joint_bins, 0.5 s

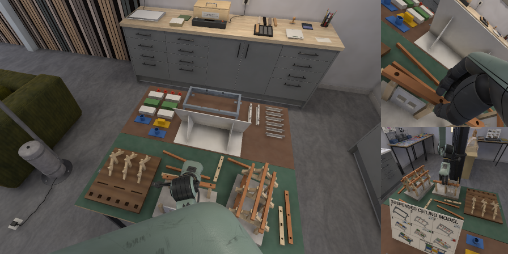R joints -85 -10 124 -17 -79 25, 160 414 157, 2 2 -100, 54 84 3, 14, tips 19 38 149, 30 70 150, 8 71 150, -13 52 67. Torso joints 840. Base. Head 72 50. Camera 54 73 947, 20 61 -76, 95 -31 0

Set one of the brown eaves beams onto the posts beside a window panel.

127 127 126 126 129 135 1 128 128 128 128 128 128 128 128 128 128 128 128 128 128 128 128 128 128
